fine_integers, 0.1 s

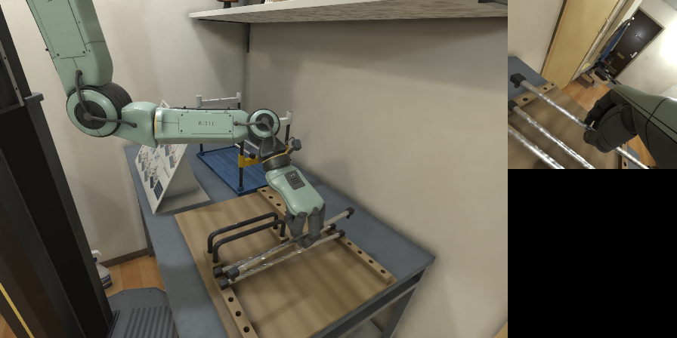R 548 -140 122, 6 -7 -100, 45 -89 8, 7, tips 19 43 148, 30 68 150, 7 69 149, -13 51 68. Base. Camera 365 -568 524, 13 88 -46, 99 -12 5
54761,-13972,12238,29781,7201,605,678,1938,4270,14832,3040,6835,15004,747,6881,14919,-1332,5143,6792,0,0,0

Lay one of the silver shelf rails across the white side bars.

54366,-10842,15831,29354,8875,939,0,2154,5896,14312,2886,5964,14681,713,6236,14607,-1331,5152,6794,15,0,0
